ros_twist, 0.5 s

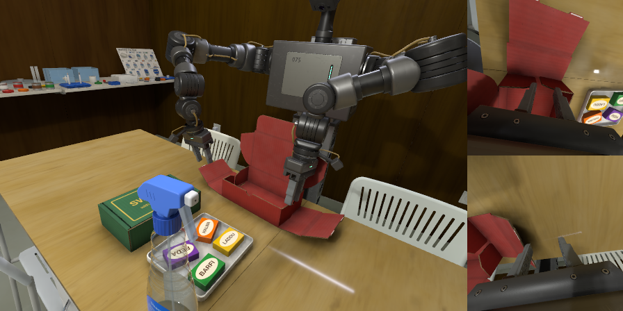R 488 -225 51, -24 16 -96, -12 -98 -14, 52. L 536 149 70, 19 -2 -98, 98 -11 19, 34. Base. Camera 1119 317 457, -76 -50 -42, -57 82 7

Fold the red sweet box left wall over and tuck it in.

right_twist: {linear: {x: 0.017, y: 0.188, z: 0.107}, angular: {x: 0.35, y: -0.04, z: -0.03}}
right_gripper: {position: 0.052}
left_twist: {linear: {x: 0.000, y: 0.000, z: 0.000}, angular: {x: 0.00, y: 0.00, z: 0.00}}
left_gripper: {position: 0.034}
cmd_vel: {linear: {x: 0.000, y: 0.000}, angular: {z: 0.000}}
